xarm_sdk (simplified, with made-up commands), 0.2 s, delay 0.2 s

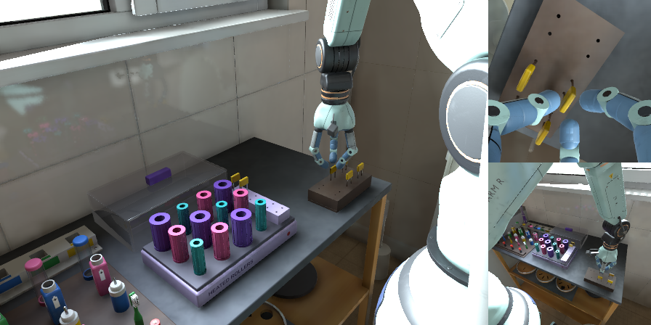R 366 -264 839, -4 0 -100, 100 4 -4, 21, tips 0 -18 147, 16 9 146, -17 9 146. Base. Camera -95 445 1272, 66 -60 -46, -69 -72 -5
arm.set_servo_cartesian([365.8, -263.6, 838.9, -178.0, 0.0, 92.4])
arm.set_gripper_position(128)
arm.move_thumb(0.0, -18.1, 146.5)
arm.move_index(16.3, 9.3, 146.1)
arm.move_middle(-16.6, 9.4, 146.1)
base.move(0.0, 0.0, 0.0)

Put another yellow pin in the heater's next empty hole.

arm.set_servo_cartesian([365.9, -263.7, 826.1, -178.0, 0.0, 92.4])
arm.set_gripper_position(55)
arm.move_thumb(0.0, -9.7, 146.4)
arm.move_index(11.1, 6.8, 145.9)
arm.move_middle(-10.8, 6.0, 146.1)
base.move(0.1, 0.0, 0.0)
